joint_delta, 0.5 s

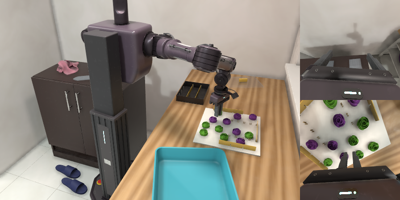R joints 78 123 -101 124 -68 -6 18, 196 -490 98, 1 0 -100, -95 32 -1, 15. L joints 11 -2 8 119 37 -79 -48, 571 345 234, 73 18 -66, 8 -98 -18, 110. Torso joints 739. Base. Camera -956 -776 809, 75 46 -48, 51 -86 -2

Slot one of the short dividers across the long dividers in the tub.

R437603474332579603001500 L501503498499502498501500 T499 B500500500
